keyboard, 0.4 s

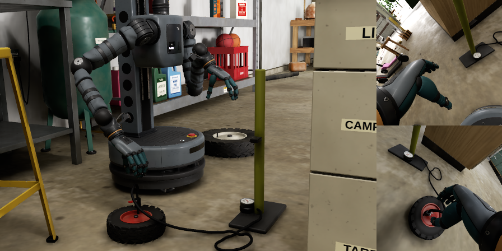R -199 465 1446, 5 100 6, 84 -1 -54, 53, tips 15 13 124, 21 81 125, 4 81 125, -13 81 121, -28 85 109. L 131 257 1798, 0 100 0, -88 0 48, 96, tips 15 12 123, 21 -106 124, 4 -106 125, -13 -107 122, -28 -104 102. Camera 670, -1 21 98, 100 3 0

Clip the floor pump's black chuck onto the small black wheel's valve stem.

R> d2 r47 w28 z9 thumb 0 -5 0 index 0 5 0 middle 0 5 0 ring 0 5 0 little 0 3 -1
